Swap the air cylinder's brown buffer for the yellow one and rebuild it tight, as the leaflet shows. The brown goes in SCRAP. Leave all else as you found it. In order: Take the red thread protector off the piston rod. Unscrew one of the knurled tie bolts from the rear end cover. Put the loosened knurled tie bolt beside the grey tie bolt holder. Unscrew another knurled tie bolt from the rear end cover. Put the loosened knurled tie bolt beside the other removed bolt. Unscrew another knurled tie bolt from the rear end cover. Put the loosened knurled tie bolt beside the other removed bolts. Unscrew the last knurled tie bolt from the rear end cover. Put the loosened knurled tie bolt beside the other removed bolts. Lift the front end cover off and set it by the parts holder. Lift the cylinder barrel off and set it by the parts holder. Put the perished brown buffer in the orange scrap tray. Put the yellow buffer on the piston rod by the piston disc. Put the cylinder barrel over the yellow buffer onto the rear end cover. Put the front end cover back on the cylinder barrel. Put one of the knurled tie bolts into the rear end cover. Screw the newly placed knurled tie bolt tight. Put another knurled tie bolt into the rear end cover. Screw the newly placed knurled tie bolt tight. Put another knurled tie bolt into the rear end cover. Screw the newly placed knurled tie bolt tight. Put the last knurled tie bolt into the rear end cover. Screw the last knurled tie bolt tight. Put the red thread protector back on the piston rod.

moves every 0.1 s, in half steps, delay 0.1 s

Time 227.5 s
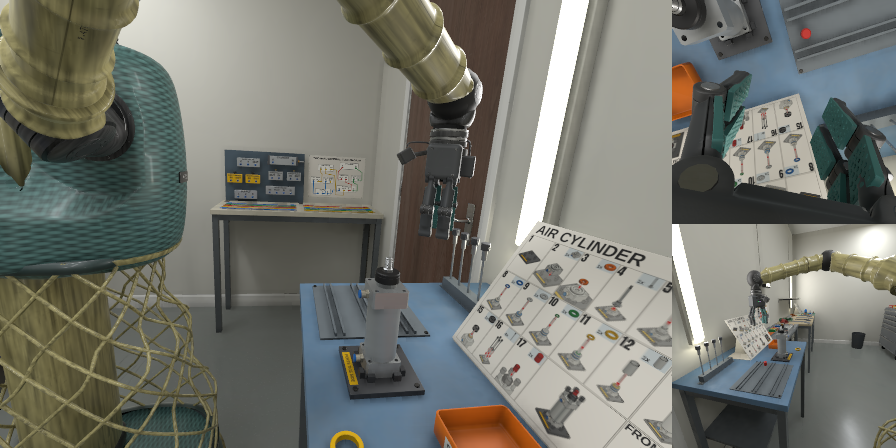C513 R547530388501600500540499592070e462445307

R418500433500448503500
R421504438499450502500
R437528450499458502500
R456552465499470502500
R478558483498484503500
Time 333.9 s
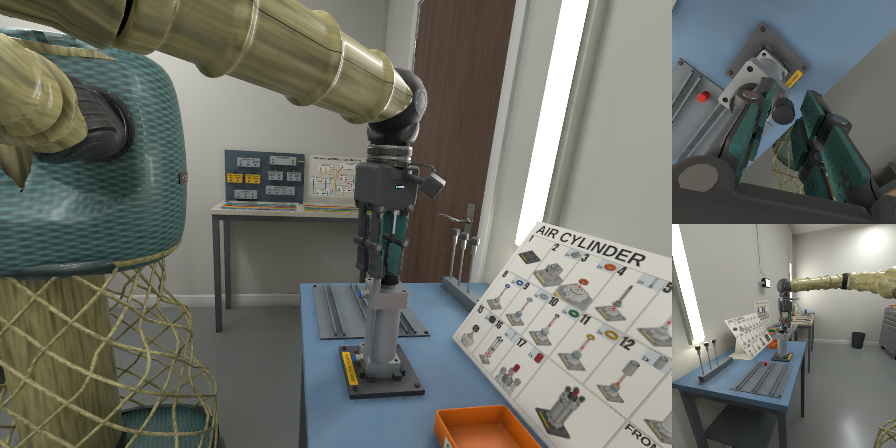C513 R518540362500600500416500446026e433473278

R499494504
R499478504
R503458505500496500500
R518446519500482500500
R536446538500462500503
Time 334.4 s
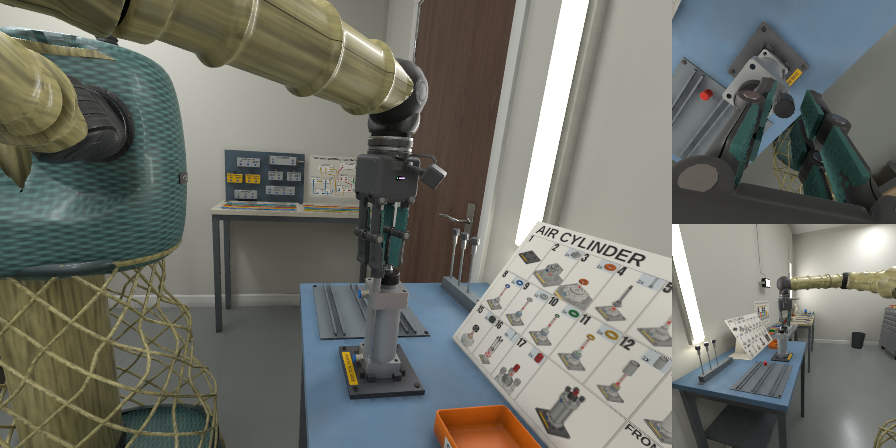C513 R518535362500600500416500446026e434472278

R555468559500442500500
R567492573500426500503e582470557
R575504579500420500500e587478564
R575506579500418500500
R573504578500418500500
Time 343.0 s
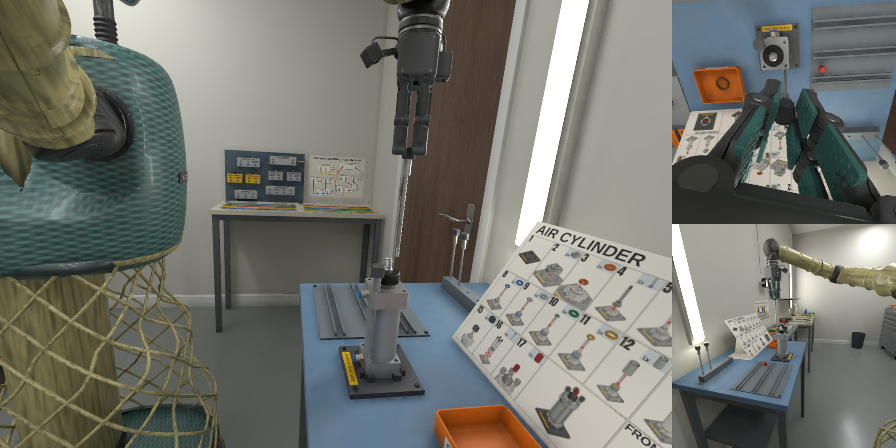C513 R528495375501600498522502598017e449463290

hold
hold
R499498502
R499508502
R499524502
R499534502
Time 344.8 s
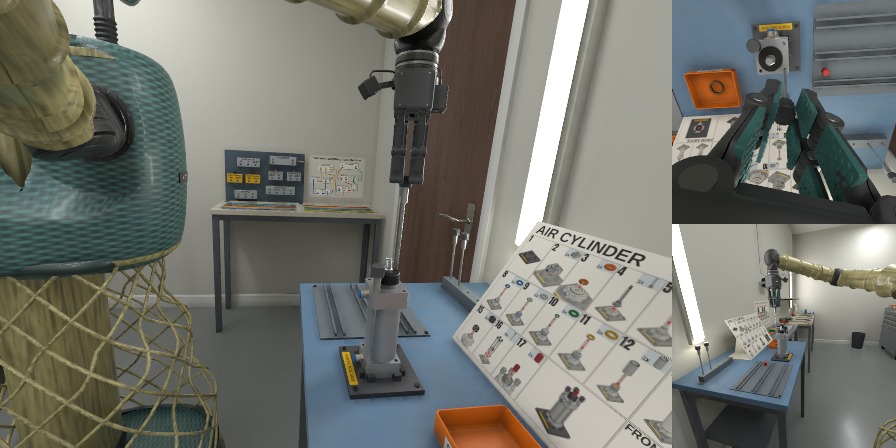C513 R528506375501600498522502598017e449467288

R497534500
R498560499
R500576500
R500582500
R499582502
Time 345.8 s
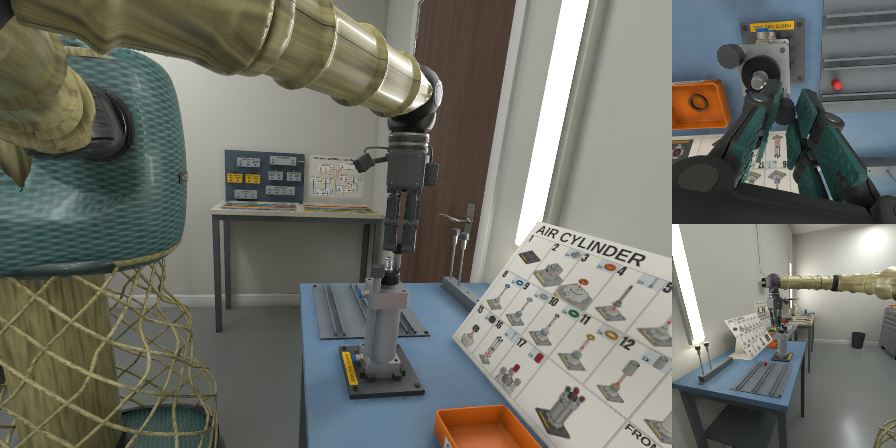C513 R528535375501600498522502598017e449476286

R499512502
R499510502
R499510502
R499506502
hold
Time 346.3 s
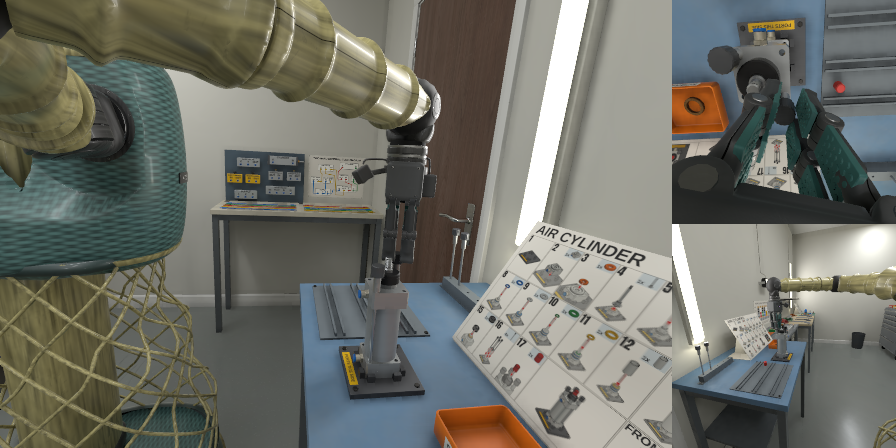C513 R528539375501600498522502598017e449477286

hold
R500502503
R500504503
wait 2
R500502500503546500500
R501500498504590501500
R500500500504604501500
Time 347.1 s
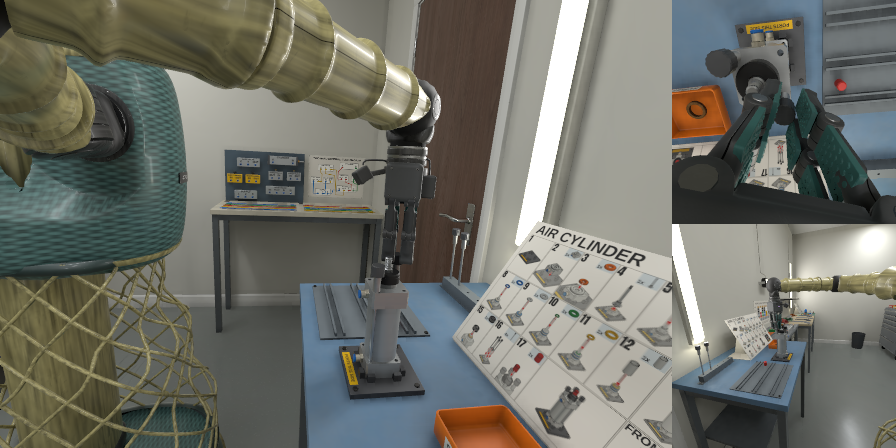C513 R528539375501600498535501594017e449477286

R500500500503598500500e497504498
R500500500501570498500
R500500500501536498510
R500500500500514500509
R500500500500504500500
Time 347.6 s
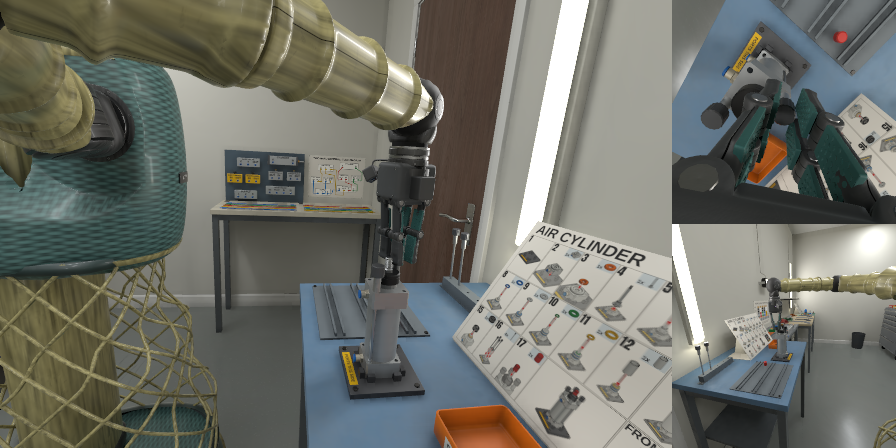C513 R528539375500600500588500547018e448477286

hold
R499500502501496498500
R495498506500470500500
R489496511500440500500
R484496513500428500500
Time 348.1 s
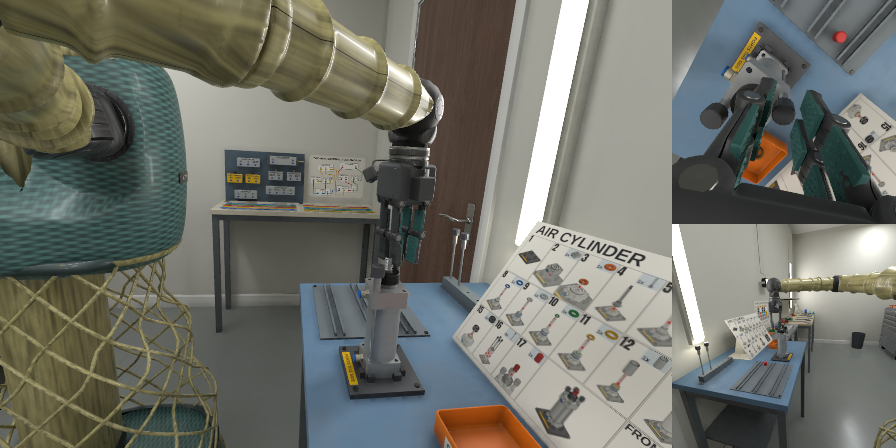C513 R528539375500600500584500554026e449477286

R480498510500432500500
R485498506500454500500
R493500502500478500486
hold
hold
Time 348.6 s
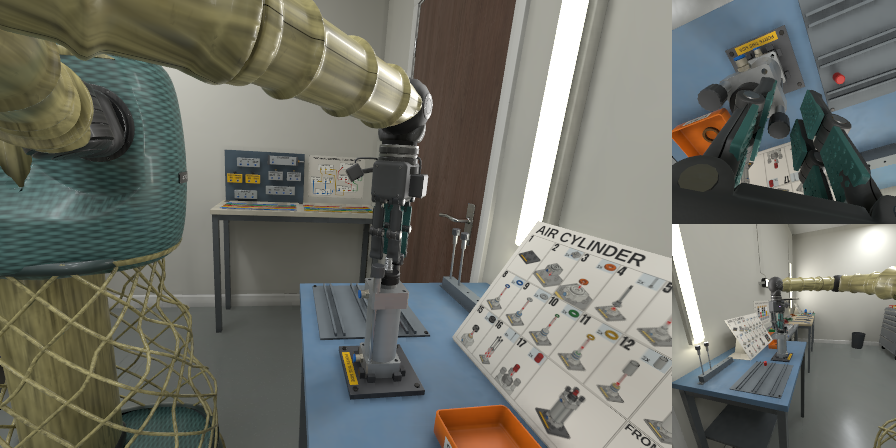C513 R525539377500600500549500587026e448477285

hold
R500498503500504500500
R502498507500538500500e504506501
R507498511500578500490
R510498510500596500500
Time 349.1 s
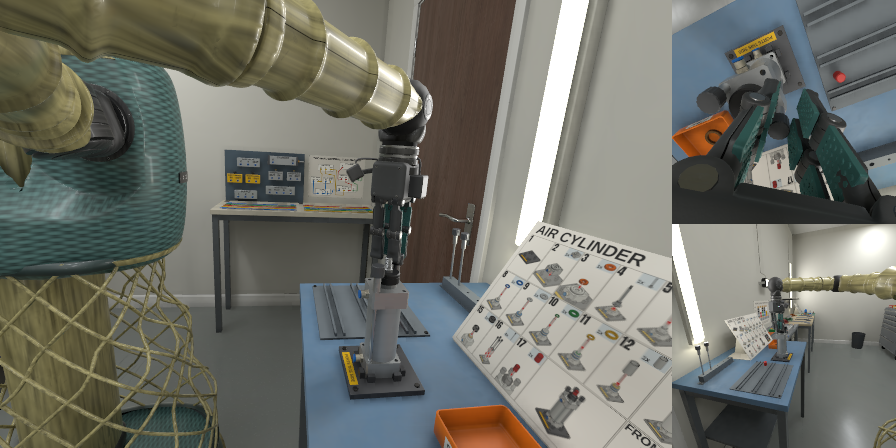C513 R525539377500600500559500581019e448477285

R513498510500602500500
R515498507500602500500
R515498504500602500500e509498507
R514498501500602500500e508502506
R514498498500604500500e505498504
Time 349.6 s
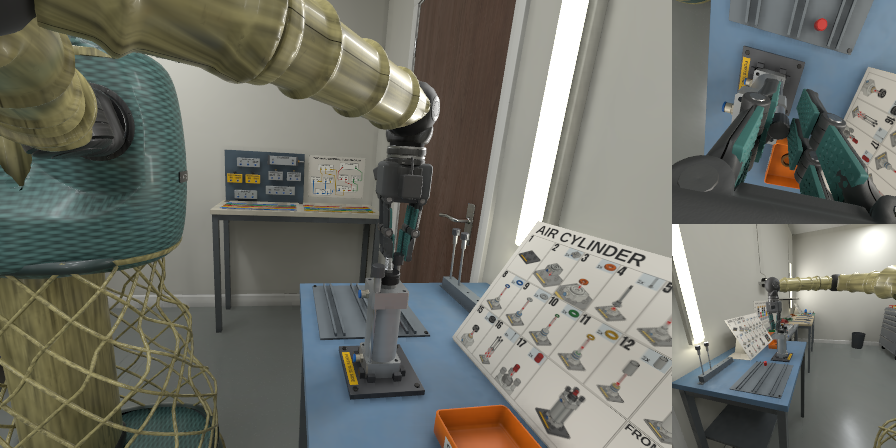C513 R528539379500600500600500500019e451476288

R514498496500606500500e503496502
R513498493498606499500e502496501
R510498490498606499500e498498499
R508498486500606500500
R507498485500606500500
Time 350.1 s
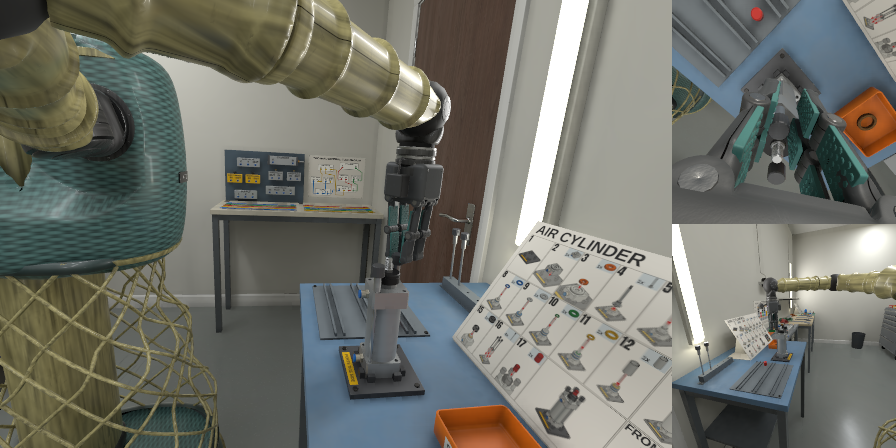C513 R532539377500600500554500416019e452475288

R504498485498606499500
R498498486498604499500
R496498486498604499500e489506491
R493498487500600500500
R495498491500576500500
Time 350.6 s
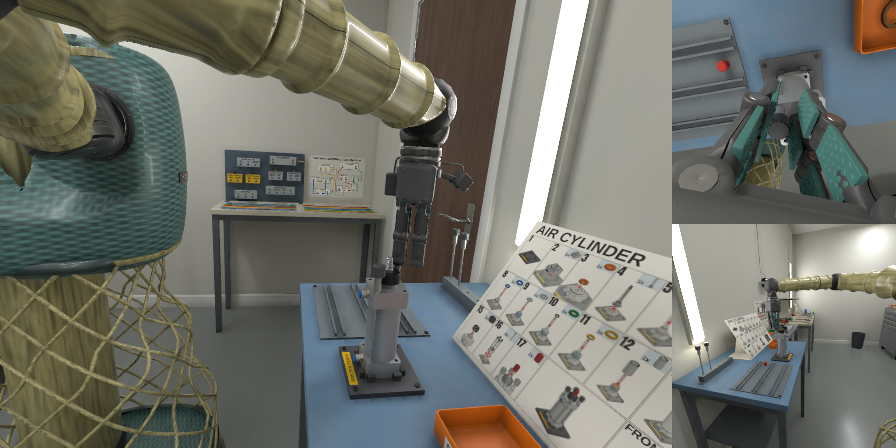C513 R532539373500600500458500409019e449475287

R497498495500544500510
R498498499498518499506
hold
hold
hold
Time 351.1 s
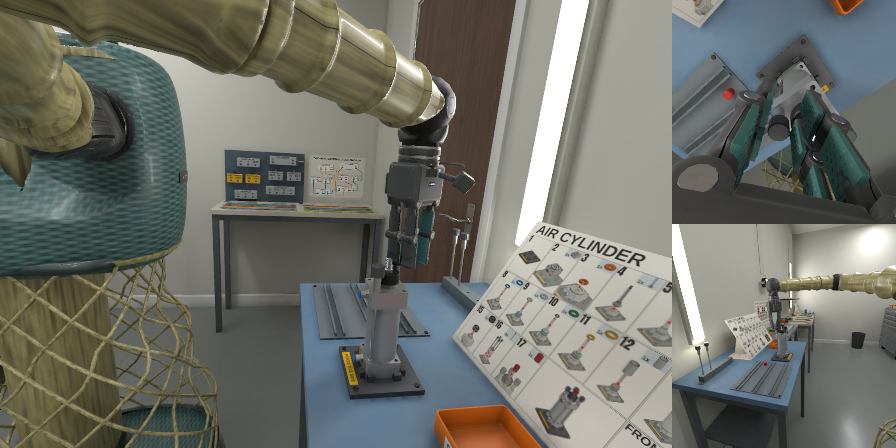C513 R532539371500600500427500432026e448475286

hold
R502500507500458500500
R506500515500414500500
R506500518499398502500
R504498518499396502500e514504508
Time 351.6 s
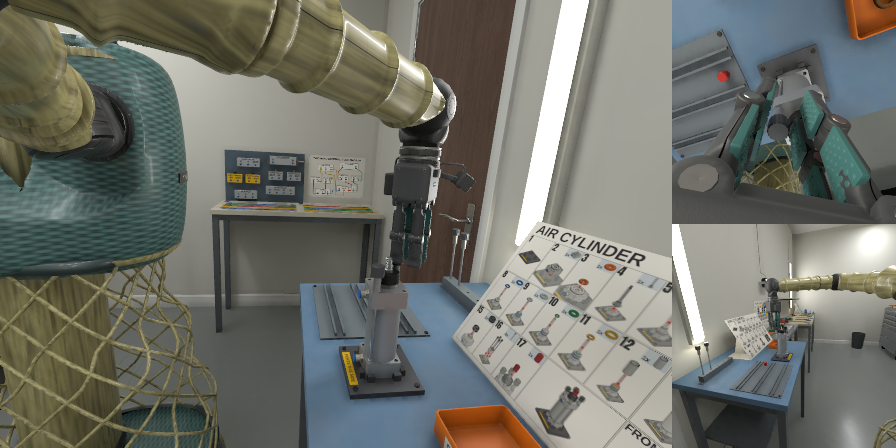C513 R532539373500600500461500408026e449474287

R499498517500396500500
R496500518500394500500
R494498518500392500500
R490498515502392501500
R487500513502394501500e502506501
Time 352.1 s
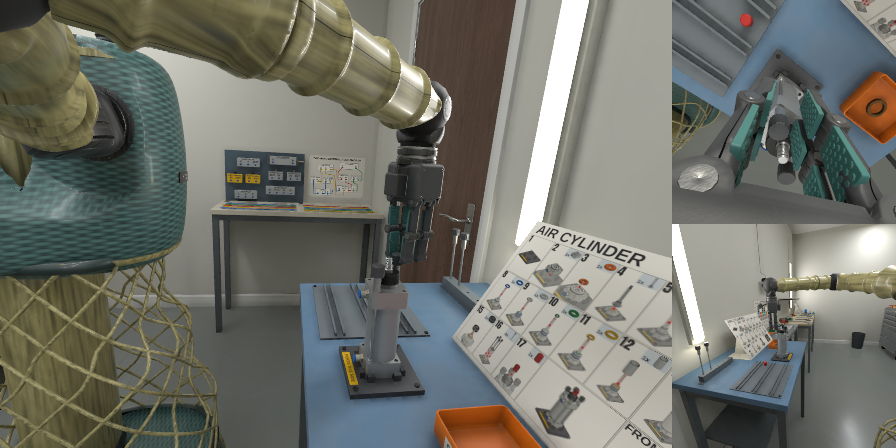C513 R532539377500600500557500418026e452474289

R487500510500394500500e498514496
R487500507500394500500
R483498505500396500500
R483498502500394500500
R484498498500396500500
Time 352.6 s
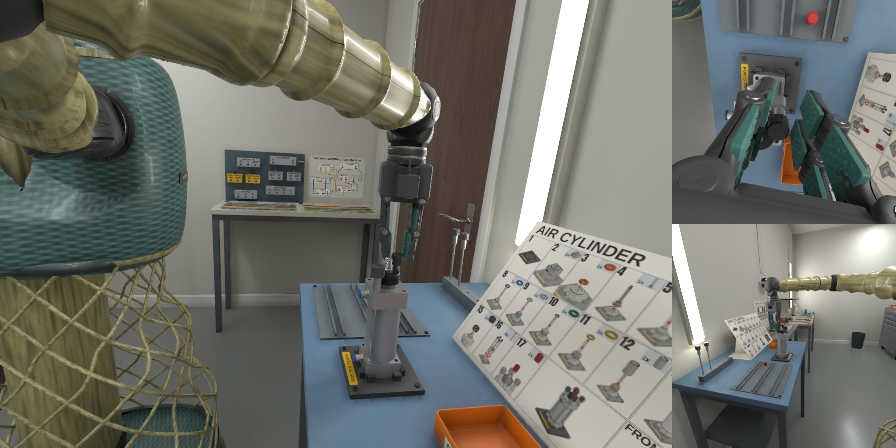C513 R528539379500600500600500503026e451476288

R485500496502398501500
R487500494502400501500e491512493
R489500491500404500500
R491500493500430500500
R495498496500464500486
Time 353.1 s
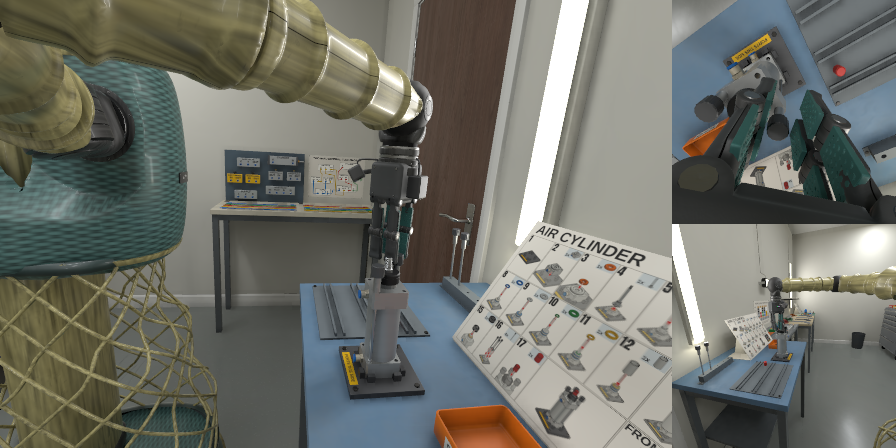C513 R525539377500600500557500582026e448477286

R499498502500486500500
hold
hold
R500498503500504500500
R503498505500538500500
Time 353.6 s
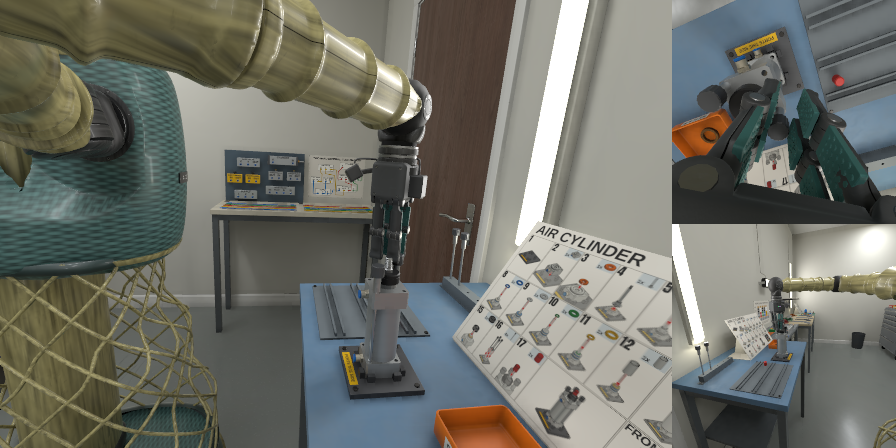C513 R524539377500600500549500587019e448477285

R507500511498578499500
R510500510498598499500e514496511
R512498507500600500500e513498510
R513498506500600500500e513496510
R515500504500602500500e511496509
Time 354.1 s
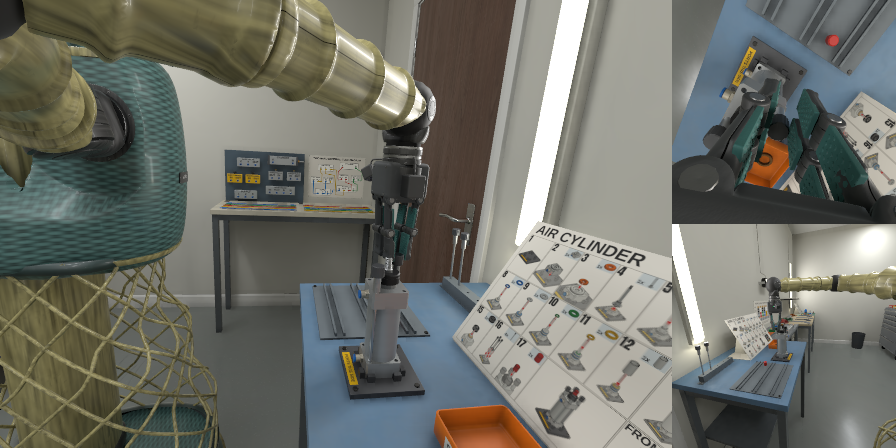C513 R527539379500600500598500519019e451476287

R514500501500602500500e508496506
R512500497500604500500e505498504
R513500493500606500500e502498501
R512500491500606500500e500498500
R509500489500606500500e499494502
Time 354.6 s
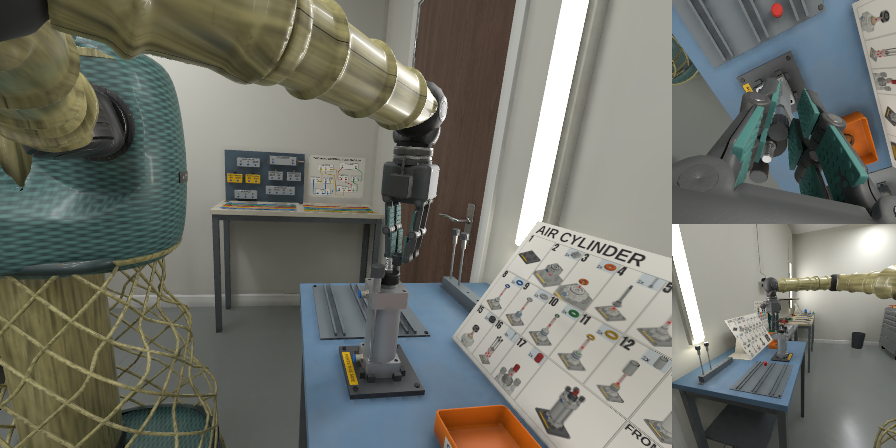C513 R531539378500600500577500436019e452475288

R506498487500606500500e496494499
R504498485499604502500e494498495
R500500484499606502500e495500496
R497498485499606502500e491502493
R494498485498604499500
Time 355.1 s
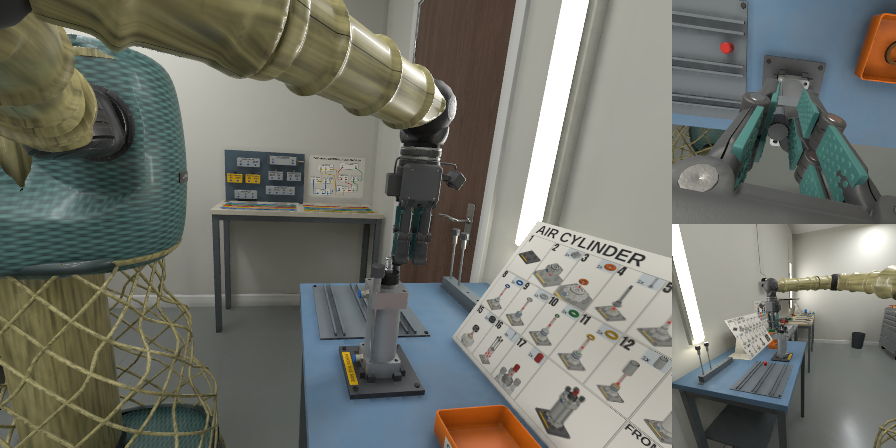C513 R533539374500600500487500401019e451475288

R491498488497600500500
R492498491499576502500
R495498496500542500510
R496498499499518502506
hold
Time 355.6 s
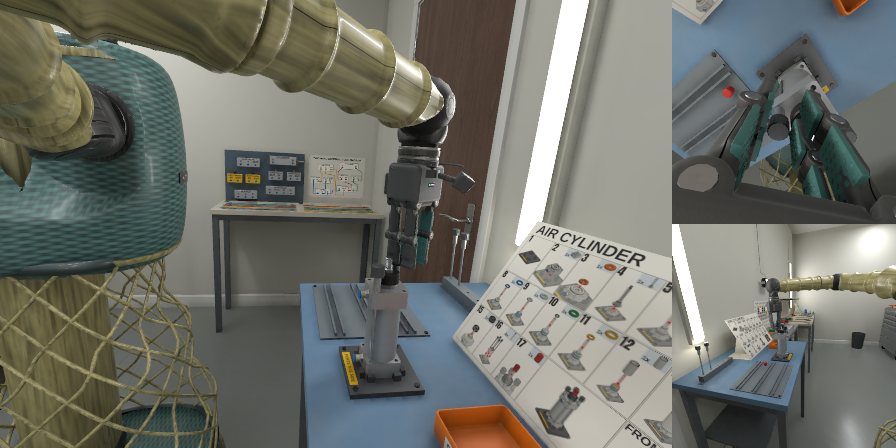C513 R531539371500600501428501431030e448474286

hold
R502500501
hold
hold
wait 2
R502498507500458500500
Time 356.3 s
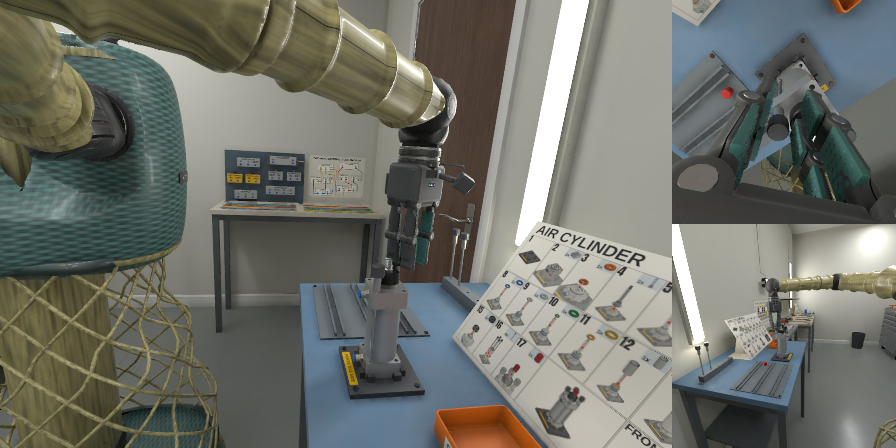C513 R531539371499600500427500432026e448474286

R506498515500414500500e511504506
R506500518500398500500e514506508
R504500518500396500500e511504506
R501498518501394498500
R496498518501396498500
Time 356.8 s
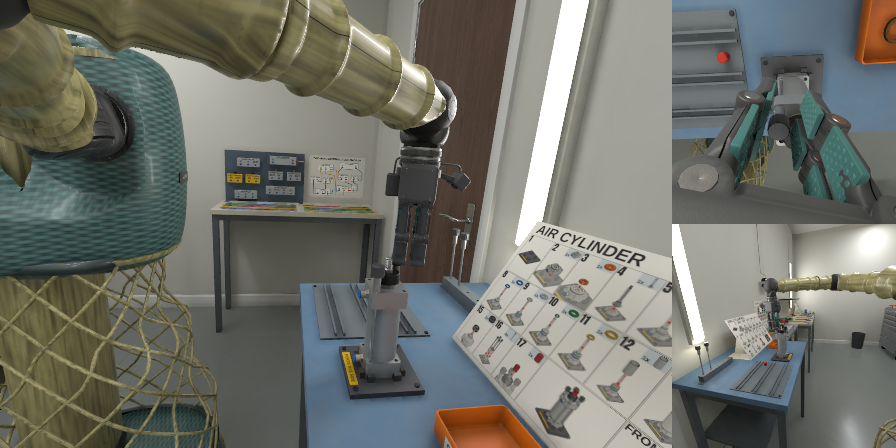C513 R533539375500600500500500400026e451475288

R493500515500396500500
R492500514500394500500
R489500514500394500500e503504502
R486498512500394500500e502508501
R484498508500394500500e498508499
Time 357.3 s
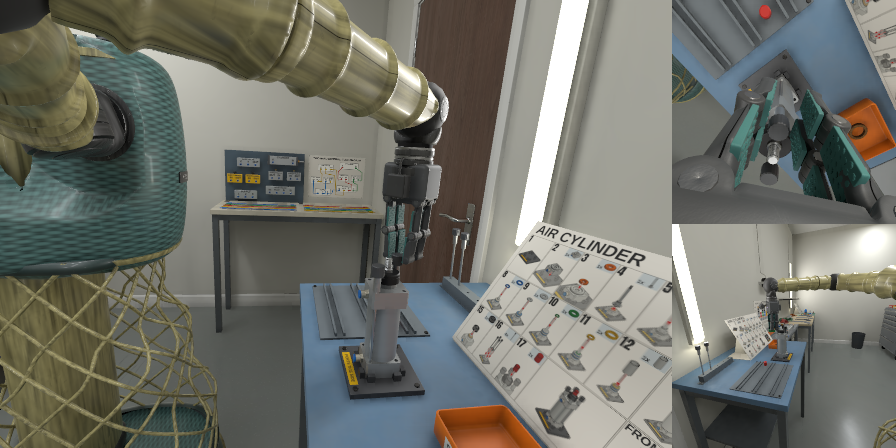C513 R531539378500600500578500438026e452475289

R485498503500394500500e495504496
R484500500500396500500e494506495
R484500498500398500500e491508493
R485500496500398500500e489506491
R487500494500398500500e487506490
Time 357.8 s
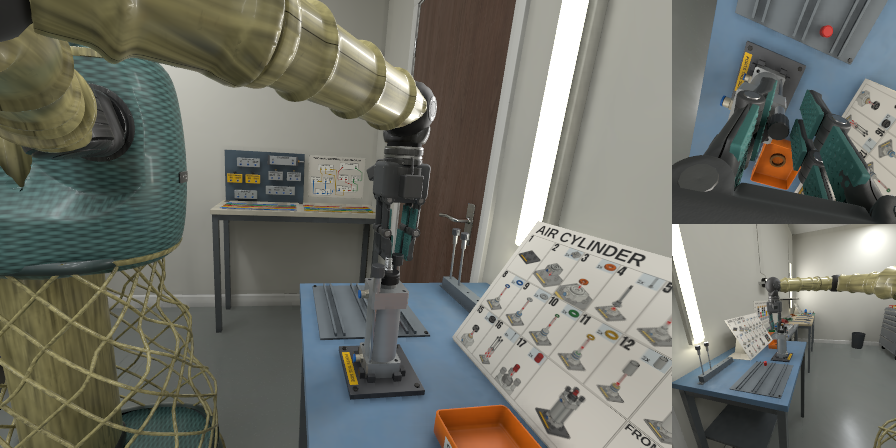C513 R527539379500600500595500532026e450477287

R488498493500402500500e487508490
R492498494499432502500e492504494
R495498496499464502486
R498500499500486500500
R499498502500496500500
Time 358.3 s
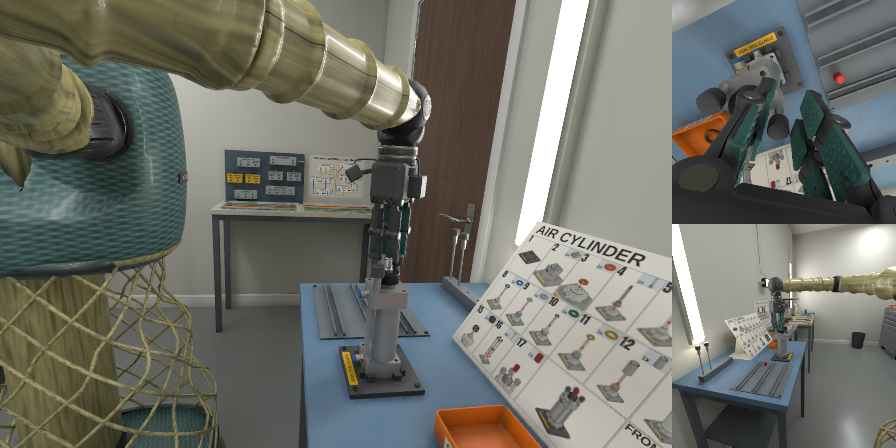C513 R524539377500600500549500587020e448478285

hold
R500500503500504500500
R503500505500538500500
R507500511500578500500
R510500510500598500500
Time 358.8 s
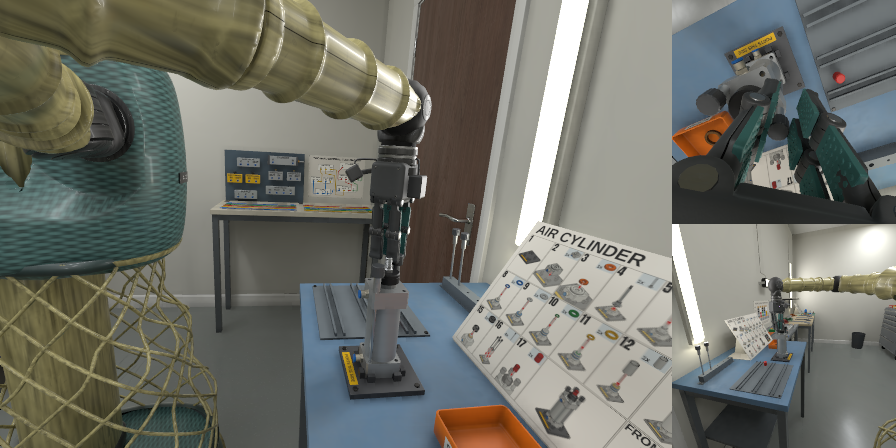C513 R524539377500600500558500581019e448477286

R512500507500602500500e513496510
R513500506500602500500e513498510
R515500504500602500500e511496509
R514500501500602500500e509498507
R514500496500602500500e505498504
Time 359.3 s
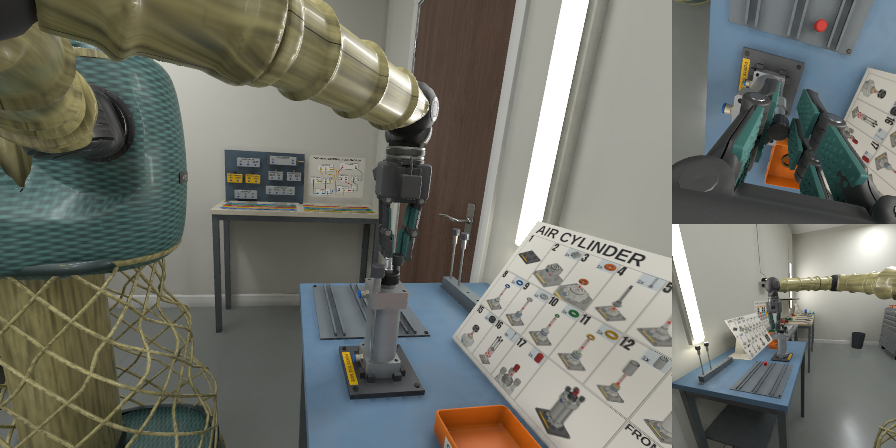C513 R528539379500600500600500500019e451476288

R513500493500604500500e503498502
R510500490500606500500e500500500
R509500489500606500500
R506500487500604500500
R504500485500606500500
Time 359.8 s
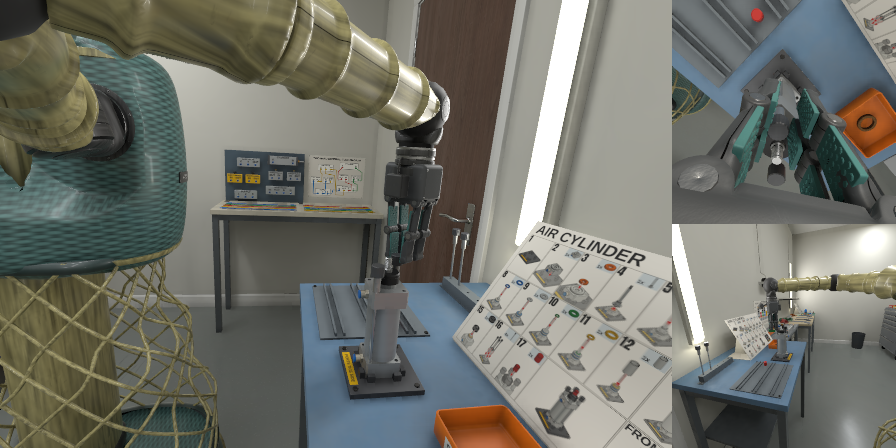C513 R532539377500600500554500416019e452475288

R500500484499606502500
R497500485499606502500e491504493
R494500485500604500500
R490500487500602500500
R492500491499576502500
